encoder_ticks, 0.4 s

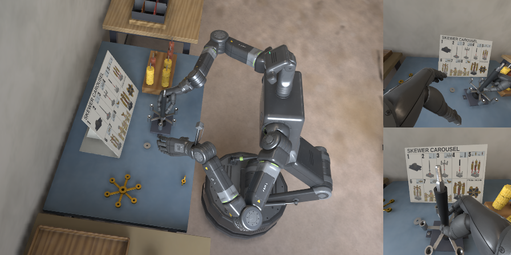R joints 90 34 -84 112 40 -65 114, 557 -1 122, 16 60 -79, 97 -26 0, 11, tips 16 29 124, 15 64 126, 7 45 63, -10 43 56, -22 42 51. L joints 49 68 -20 125 76 -63 71, 484 220 215, 12 -69 -72, -99 -17 0, 96, tips 15 12 123, 21 -106 124, 4 -106 125, -13 -107 122, -28 -104 102. Torso joints 185. Base. Camera 463 1163 1626, -3 -58 -81, -99 -11 11
3069,2439,1092,3323,2501,1314,3349,11,16,29,124,15,64,126,7,45,63,-10,43,56,-22,42,51,2605,2823,1818,3472,2914,1329,2857,96,15,12,123,21,-106,124,4,-106,125,-13,-107,122,-28,-104,102,185,0,0,2048

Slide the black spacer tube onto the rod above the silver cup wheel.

3100,2503,1122,3365,2566,1307,3310,19,15,23,124,15,71,126,7,43,69,-10,42,60,-22,41,55,2606,2824,1818,3473,2914,1329,2858,96,15,12,123,21,-106,124,4,-106,125,-13,-107,122,-28,-104,102,185,0,0,2048
